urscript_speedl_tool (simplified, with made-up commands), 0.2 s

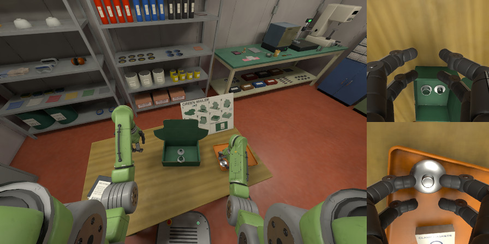R 289 815 341, -1 100 0, -42 0 91, 28, tips 19 -22 131, 18 22 130, -18 22 131, -18 -22 131. L -254 623 357, -1 100 0, -1 0 100, 29, tips 18 23 147, 18 -22 147, -18 -22 147, -18 22 146. Base. Camera 823, 0 76 65, 100 0 0

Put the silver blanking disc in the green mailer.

right: speedl(in_tool([0.000, 0.000, 0.000, 0.00, 0.00, 0.00]), a=5)
right: rq_move(210)
right: set_thumb([0.000, 0.022, 0.000])
right: set_index([0.000, -0.026, -0.002])
right: set_middle([0.000, -0.025, 0.000])
right: set_ring([0.000, 0.025, -0.001])
left: speedl(in_tool([0.000, 0.000, 0.000, 0.00, 0.00, 0.00]), a=5)
left: rq_move(196)
left: set_thumb([0.000, 0.000, 0.000])
left: set_index([0.000, 0.000, 0.000])
left: set_middle([0.000, 0.000, 0.000])
left: set_ring([0.000, 0.000, 0.000])
set_base([0.000, 0.000, 0.00])
